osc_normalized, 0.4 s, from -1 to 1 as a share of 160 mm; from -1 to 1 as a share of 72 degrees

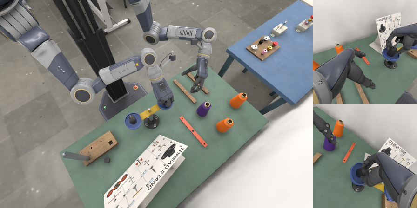R 459 116 204, 1 0 -100, 100 -10 1, 23, tips 10 28 123, 24 66 125, 5 66 125, -11 43 56, -22 42 50. L 454 274 203, -16 -59 -79, -96 27 0, 96, tips 15 11 124, 24 -103 125, 6 -104 125, -10 -40 66, -22 -39 60. Base. Camera 699 -112 900, -33 23 -92, 61 79 -1

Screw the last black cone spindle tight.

[0.002, 0.004, 0.001, -0.002, 0.000, -0.065, 0.82, 0.000, 0.000, 0.000, 0.000, 0.000, 0.000, 0.000, 0.000, 0.000, 0.000, 0.000, 0.000, 0.000, 0.000, 0.000, 0.000, 0.000, 0.000, 0.000, 0.000, 0.000, -1.00, 0.000, 0.000, 0.000, 0.000, 0.000, 0.000, 0.000, 0.000, 0.000, 0.000, 0.000, 0.000, 0.000, 0.000, 0.000, 0.000, 0.000, 0.000]
